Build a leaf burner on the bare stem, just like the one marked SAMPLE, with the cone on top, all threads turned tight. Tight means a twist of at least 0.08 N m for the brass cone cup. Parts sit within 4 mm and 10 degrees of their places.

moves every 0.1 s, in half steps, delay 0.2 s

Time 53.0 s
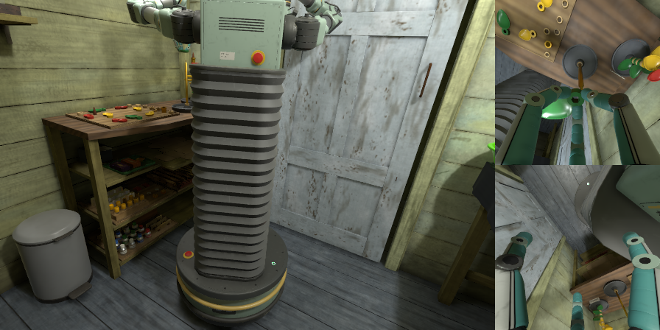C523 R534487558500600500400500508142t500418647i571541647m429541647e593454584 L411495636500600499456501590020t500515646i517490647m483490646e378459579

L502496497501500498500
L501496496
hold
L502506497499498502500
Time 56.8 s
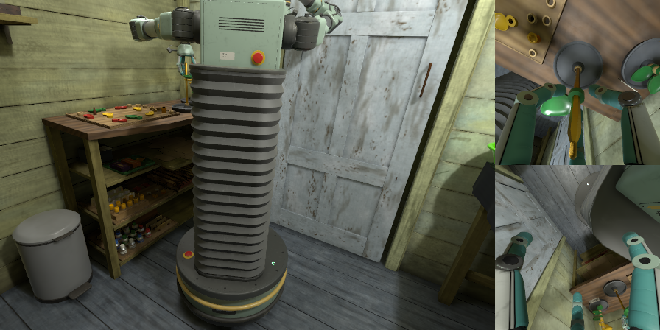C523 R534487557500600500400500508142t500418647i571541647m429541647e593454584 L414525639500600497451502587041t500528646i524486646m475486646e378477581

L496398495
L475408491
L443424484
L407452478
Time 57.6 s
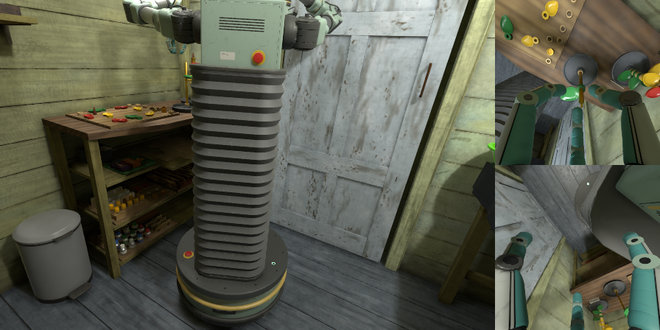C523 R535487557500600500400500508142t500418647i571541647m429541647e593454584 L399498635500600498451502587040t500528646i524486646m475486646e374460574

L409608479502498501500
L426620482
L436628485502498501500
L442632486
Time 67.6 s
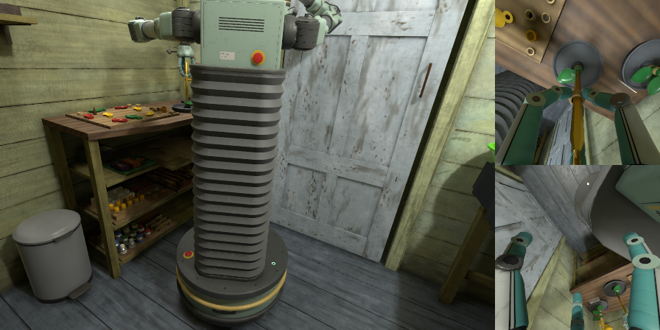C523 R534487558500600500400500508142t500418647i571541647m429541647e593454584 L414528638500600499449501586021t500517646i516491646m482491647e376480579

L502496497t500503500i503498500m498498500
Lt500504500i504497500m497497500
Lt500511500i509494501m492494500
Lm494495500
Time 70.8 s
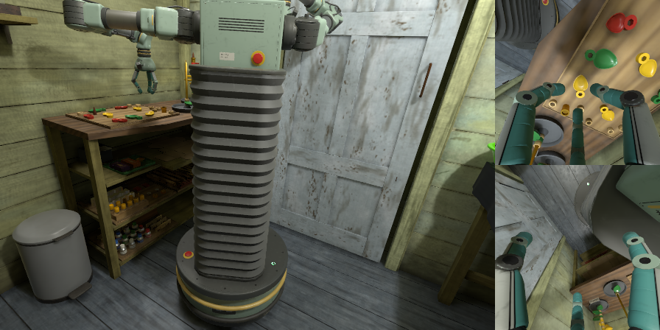C523 R534487557500600500400500508142t500418647i571541647m429541647e593454583 L381545571500600500416500446046t500531647i526485647m473485647e351475509

L477562447500482500500
L486536467
hold
hold
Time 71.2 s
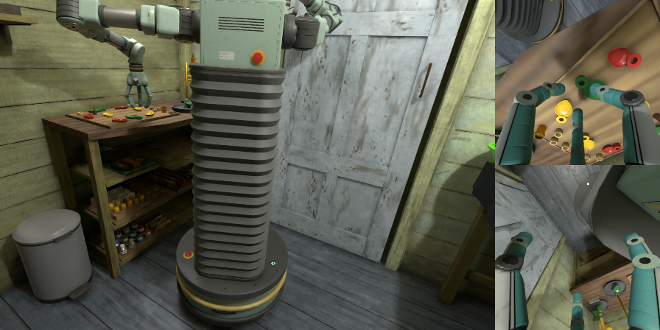C523 R534487557500600500400500508142t500418647i571541647m429541647e593454584 L375561558500600499432500426046t500531647i526485647m473485647e352475499

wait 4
L502496501
hold
hold
L501498498
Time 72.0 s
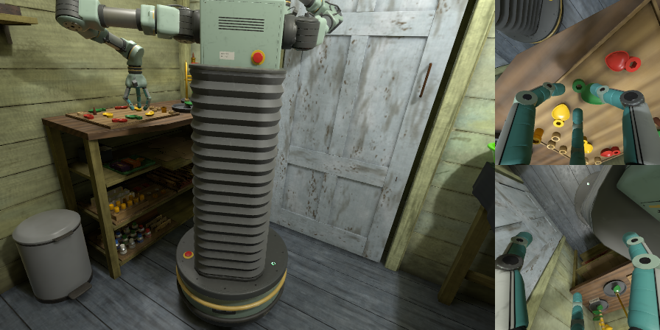C523 R534487557500600500400500508142t500418647i571541647m429541647e593454584 L375562558500600499432500426046t500531647i526485647m473485647e352475497

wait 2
Lt500501500i497502500m500499499
hold
Li497502500m499499500
Li497502500
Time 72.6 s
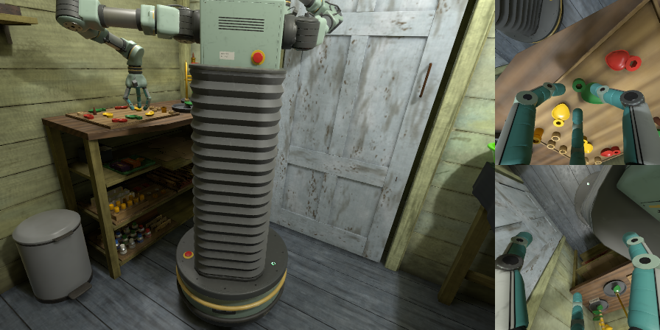C523 R534487557500600500400500508142t500418647i571541647m429541647e593454584 L375562558500600499432500426045t500531647i525486647m473485647e352475498

Li496502500
hold
hold
hold
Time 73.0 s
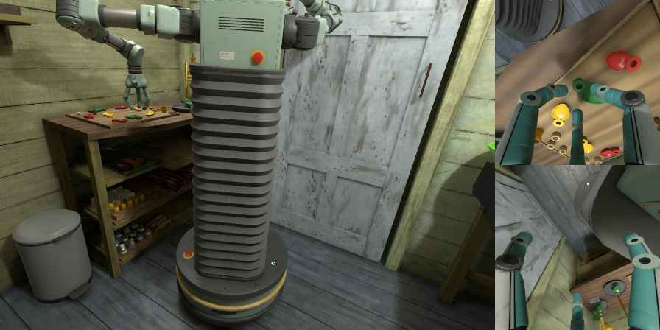C523 R534487557500600500400500508142t500418647i571541647m429541647e593454584 L375562558500600499432500426044t500532647i522487647m472484647e352475498

hold
L501514498502504501500
L501530498502508501500
L501542498
L503542499500506500500
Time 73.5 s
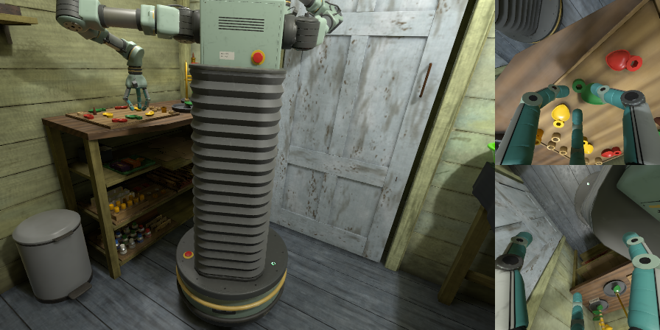C523 R534487557500600500400500508142t500418647i571541647m429541647e593454584 L375564558500600500431500427042t500532647i520488647m472484647e352475498

L501538498
L501530498
L502516497
hold
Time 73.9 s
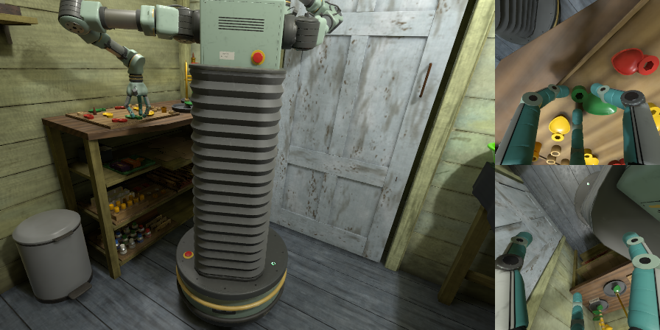C523 R534487557500600500400500508142t500418647i571541647m429541647e593454584 L375572558500600500429500430042t500532647i520488647m472484647e351476502

hold
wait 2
Lt500495500i495503500m505503500
hold
Lt500495500i495503500
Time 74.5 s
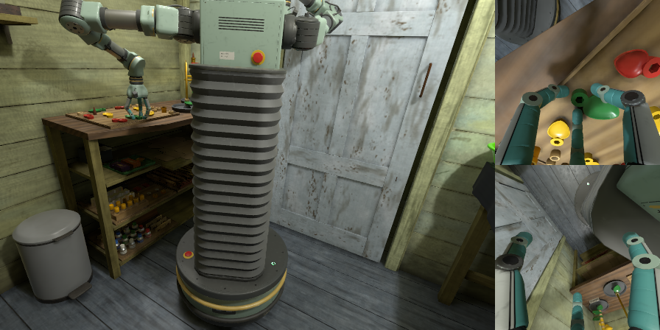C523 R534487557500600500400500508142t500418647i571541647m429541647e593454584 L375574558500600500429500430042t500532647i520488647m472484647e351477503

Lt500495500i495503500m505503500
Lt500495500i495503500m505503500
Lt500495500i495503500m505503500
Lt500495500i494503499m505503500
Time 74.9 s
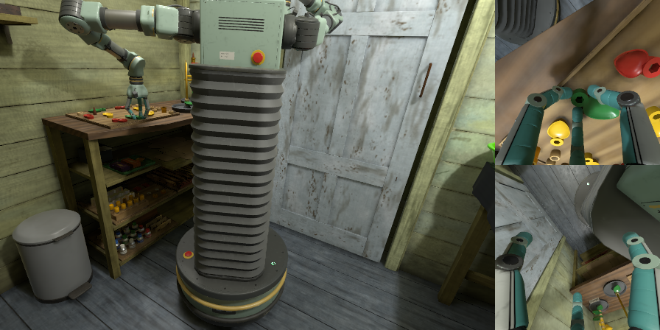C523 R534487557500600500400500508142t500418647i571541647m429541647e593454584 L375574558500600500429500430031t500526647i515491647m477486647e351477503

Lt500495500i499501499m505503500
Lt500498499i495503497m504502498
Lt500495497i491505495m508504496
Lt500492496i486508493m511507494
Li487507493
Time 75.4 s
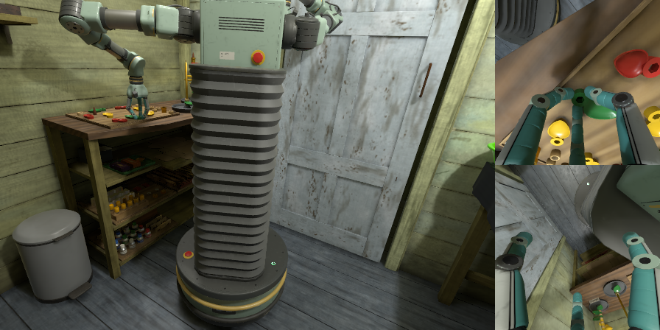C523 R534487557500600500400500508142t500418647i571541647m429541647e593454584 L375573558500600500429500430022t500521647i512493648m481489648e351477503

hold
hold
L501478498e502504487
L503454499
L504426505500502500500
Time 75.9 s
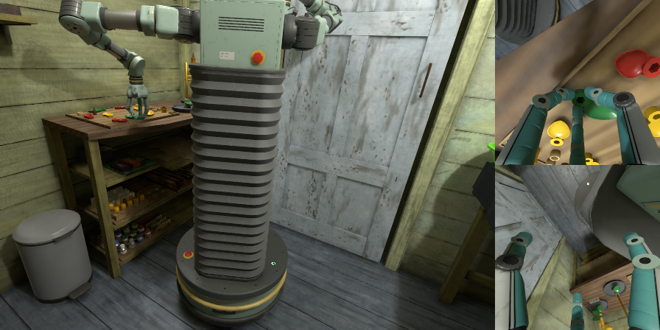C523 R534487557500600500400500508142t500418647i571541647m429541647e593454584 L375573558500600500429500430020t500521646i511494647m482490647e351477503

L508408510500508500500
L518394531500526500500
L528390549500546500500
L533400560500564500500
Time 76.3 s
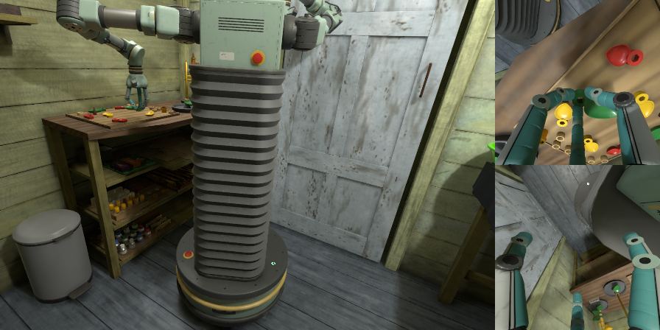C523 R534487557500600500400500508142t500418647i571541647m429541647e593454583 L375560560500600500427500432020t500521646i511494647m482490647e352475499

L533416560500572500500
L530426556500576500500
L528430552500576500500
L528430549500576500500t500491496i489507494m512505494
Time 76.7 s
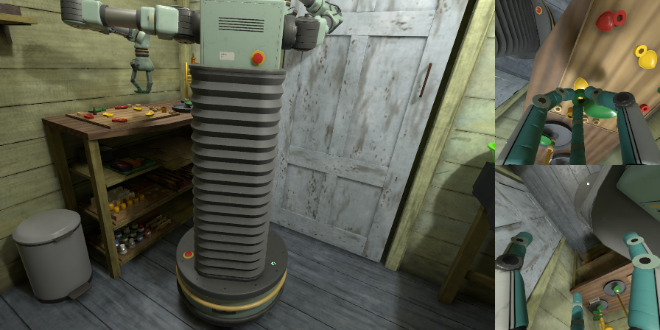C523 R534487558500600500400500508142t500418647i571541647m429541647e594454583 L381543570500600500406500466020t500521646i511494647m482490647e351473506

L528430549502576501500
L529430550502578501500
L528430552500578500500
L527430551500576500500
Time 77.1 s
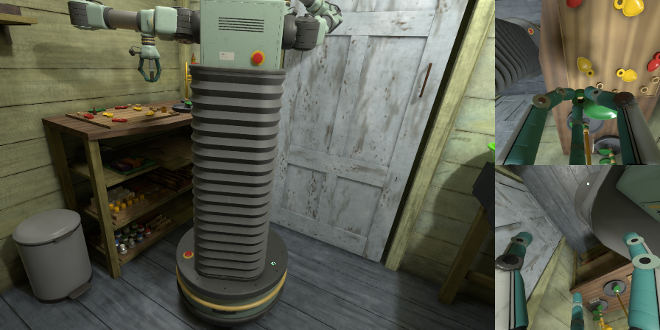C523 R534487557500600500400500508142t500418647i571541647m429541647e593454584 L386530580500600500401500514020t500521646i511494647m482490646e351474517

L527430551500576500500
L528430549502576501500e516502582
Re503500499 L529432550500578500500e520494582
L529432550500578500500
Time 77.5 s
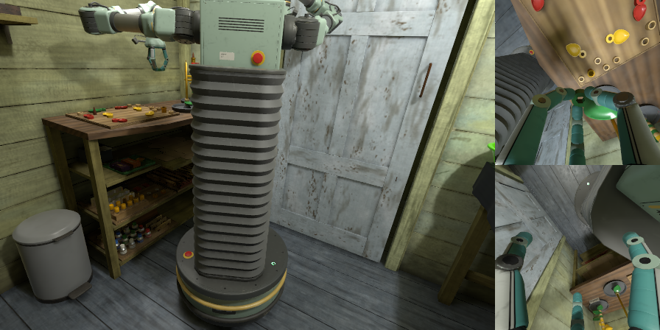C523 R534487557500600500400500508142t500418647i571541647m429541647e593454584 L390518590500600500420501559020t500521646i511494647m482490646e352476532

L530434553500578500500
L532438557502578501500
L533444560502578501500e534454572
L534452565502578501500m510506495e536448566
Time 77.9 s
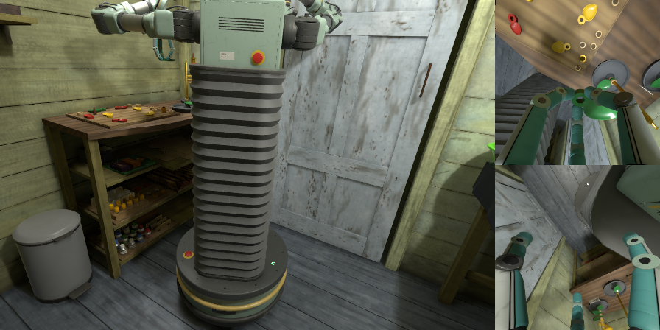C523 R534487557500600500400500508142t500418647i571541647m429541647e593454584 L396506600501600499458501591020t500521646i511494647m482490646e356474546

L534456568500576500500e539446564
L537466575500576500500
L540474581502574501500
L545482592503568499500
